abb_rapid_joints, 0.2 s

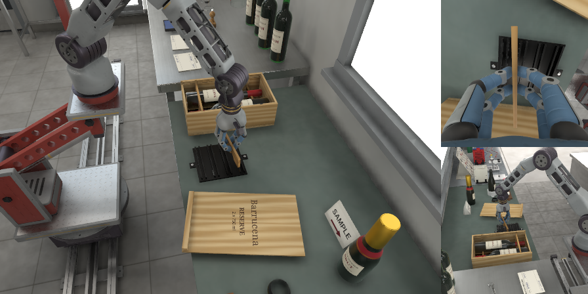R joints 40 41 97 0 41 132, 719 -380 96, 1 -1 -100, -99 -15 -1, 1, tips 18 -8 145, 18 9 146, -18 8 146, -18 -8 146. Torso joints 443. Base. Camera 532 -1069 835, 15 67 -73, 98 -21 1
MoveAbsJ [39.9,40.5,97.4,-0.3,41.3,131.7], vmax, fine, tool0;
g_MoveTo 0.8;
Set_thumb [18.3,-7.7,145.5];
Set_index [18.4,9.1,145.9];
Set_middle [-18.4,8.4,146.4];
Set_ring [-18.4,-8.4,145.8];
Set_torso [443.5];
Set_base [0.0,0.0,0.0];

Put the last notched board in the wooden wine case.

MoveAbsJ [36.4,40.4,94.2,0.2,45.3,116.9], vmax, fine, tool0;
g_MoveTo 0.0;
Set_thumb [18.3,24.3,123.1];
Set_index [18.4,-34.9,109.9];
Set_middle [-18.4,-38.5,108.5];
Set_ring [-18.4,36.5,109.9];
Set_base [-0.1,0.0,0.0];
